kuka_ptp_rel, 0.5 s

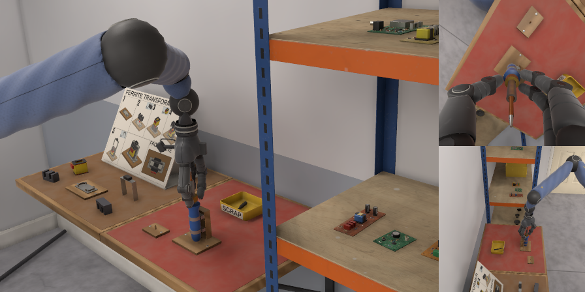R joints 120 45 -122 115 -72 15 110, 696 -278 145, 0 0 -100, 69 72 0, 31, tips 0 -28 176, 15 25 178, -15 25 177. Torso joints 582. Base. Camera 91 -1566 800, 45 83 -34, 86 -50 -7

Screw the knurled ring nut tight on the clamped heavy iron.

PTP_REL {A1 1.64, A2 -0.94, A3 -2.60, A4 -0.09, A5 1.88, A6 0.81, A7 -52.12}
GRIP(31.8)
